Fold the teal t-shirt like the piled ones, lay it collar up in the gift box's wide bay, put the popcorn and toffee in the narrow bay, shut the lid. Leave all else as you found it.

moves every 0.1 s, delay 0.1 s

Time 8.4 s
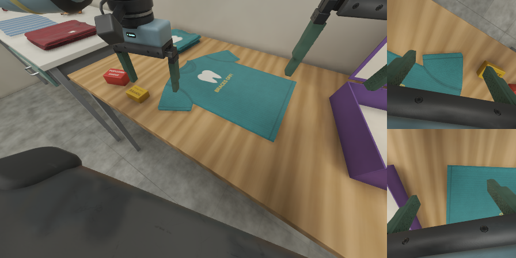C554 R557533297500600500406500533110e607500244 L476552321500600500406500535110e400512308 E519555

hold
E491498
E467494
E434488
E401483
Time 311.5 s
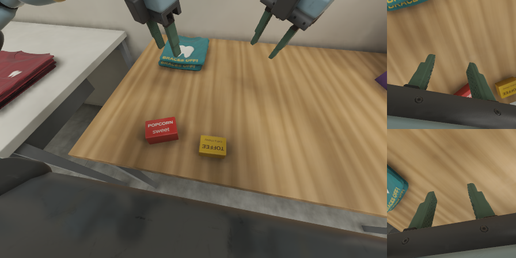C558 R546546337491598520563521425055e600510270 L485546337517597515570499429058e406521303 E510558

R486504475495514503503 L492505479499510502505
R486506475495514503500 L493506479499510501500
R485507475495514503504 L494507479499509501504
R485508475495514503500 L495508480499509502500
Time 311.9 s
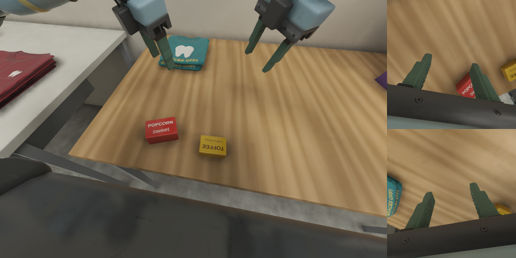C558 R540548326490598514544517412062e602509269 L481548328517598512559499419067e401523302 E510558

R485509475495514503504 L495509480499510502505
R485510474495514503500 L496509480499510502500
R484510474495514503503e501497498 L496510480499509502505
R484511474495514503500 L497511481499509501500
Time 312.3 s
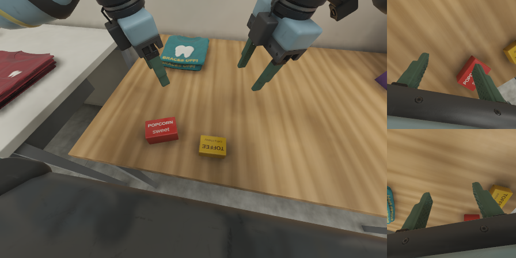C558 R533552315488599510524513404069e602509268 L479552319516598509547500412077e398525301 E510558

R484512475495514503504 L498512482499510501504
R483513474495514503500 L498512482499510502500
R483514474495514503504 L499513481499509502504e495502498
R484514474495514503500 L500513481499509501500
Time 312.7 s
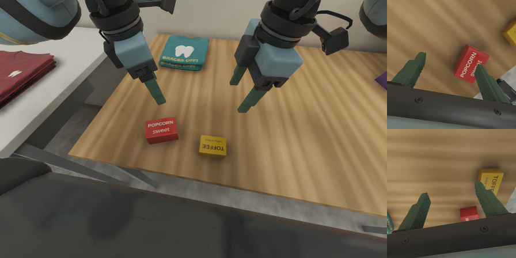C558 R525557304486599506502506400077e602509268 L478558311514599505533500406085e396527300 E510558

R483515474495513503500e496488497 L501513482500509501500
R483518475496509502500e487461488 L501516484500507501500
R485519476498505501500e477444481 L501518485500505500500
R488519480e473451482 L501517487500503500500
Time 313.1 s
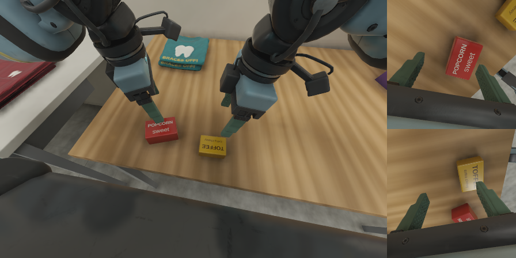C558 R518565293483599503486500401077e596495264 L478564303514599503522500402085e395530300 E510558

R490520484500501500500e473465488 L502516490499502500500
R494515490e481480494 L502511494499502500500
R496509494e489490497 L501507496
R498504497e495497499
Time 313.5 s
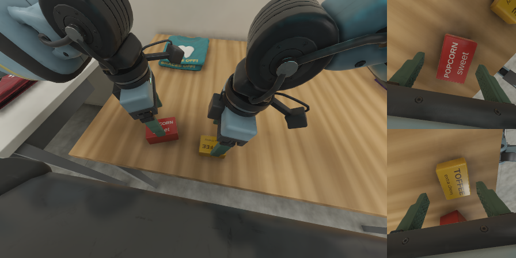C558 R514572287483599503484500401077e587484261 L479570299514599502518500402085e395533300 E510558

Re499500500 L500501499
hold
hold
R500502500 L499503500
R499505500 L499506499
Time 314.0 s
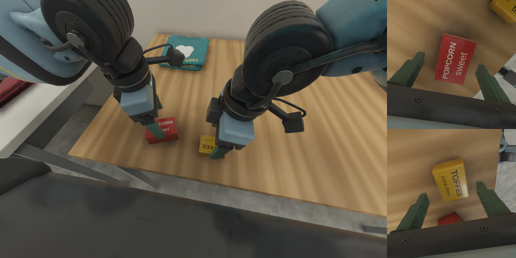C558 R513573286483598503484500401077e587484261 L479571299514599502518500402085e395533300 E510558

R499509500499500500500 L499510498
R499511500499500500497 L499512498501500500497
R500512501 L499513499
R500512500500500500496 L499513500
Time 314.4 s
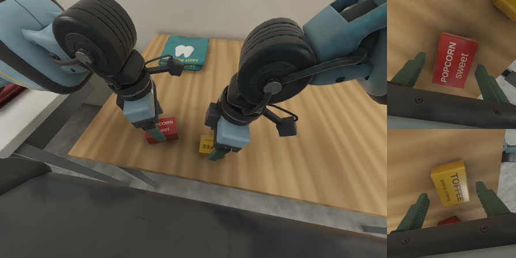C558 R513577287483599502484499401074e584484262 L478576298514599503518500402082e394535300 E510558

R500512500 L499513500
R500511500 L500513500
R500509500 L500511500
R500506500 L500508500
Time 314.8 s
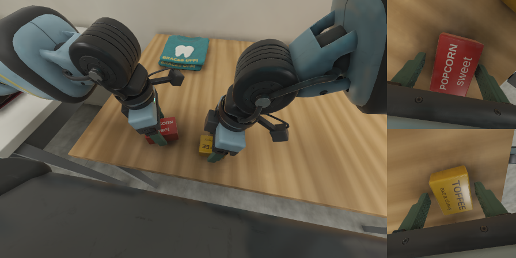C558 R513582287483598502484499401072e581484263 L478581298514599503518500402082e393539299 E510558

R500503500 L500504500
R500501500
hold
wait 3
R500500500500500500497 L500500500500500500497
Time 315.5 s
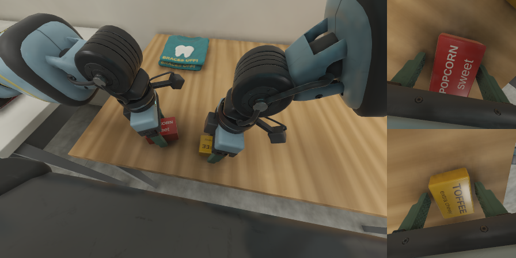C558 R513583287483598502484499401072e581484264 L478582298514599503518500402082e393539299 E510558

R500500500500500500496
L500500500500500500497
R500500500500500500497
L500500500500500500497
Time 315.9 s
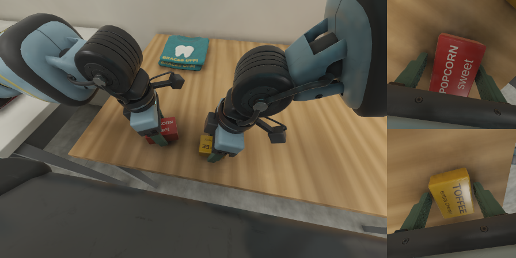C558 R513583287483598502484499401065e581484264 L478582298514599503518500402076e393539299 E510558

R500500500500500500497
L500500500500500500497
R500500500500500500497
L500500500500500500497
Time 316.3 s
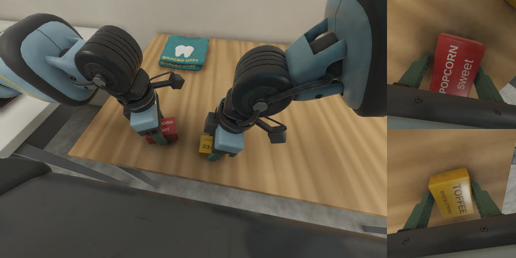C558 R513583287483598502484499401059e581484264 L478582298514599503518500402070e393539299 E510558

R500500500500500500497
L500500500500500500497
R500500500500500500497
L500500500500500500497
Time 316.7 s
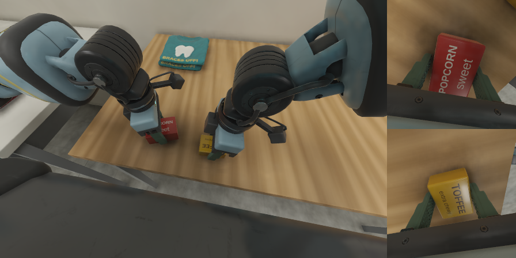C558 R513583287483598502484499401053e581484264 L478582298514599503518500402064e393539299 E510558

R500500500500500500497
L500500500500500500497
hold
L500500500500500500497
